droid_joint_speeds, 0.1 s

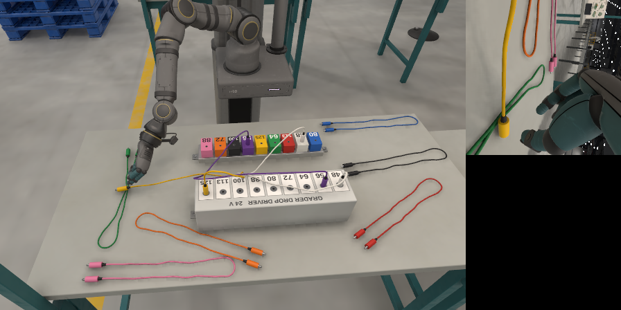R joints 64 62 40 87 38 -27 -123, 551 -375 60, 6 -70 -71, 100 6 3, 14, tips 13 21 104, 13 58 105, 6 37 62. Torso joints 584. Base. Camera 1148 -104 748, -69 4 -72, 7 100 -1

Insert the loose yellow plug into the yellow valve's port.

[-0.16, 0.13, -0.28, -0.47, 0.67, 0.52, -0.30, 0.83, 0.000, 0.000, 0.000, 0.000, 0.000, 0.000, 0.000, 0.000, 0.000, 0.000, 0.000, 0.000, 0.00]
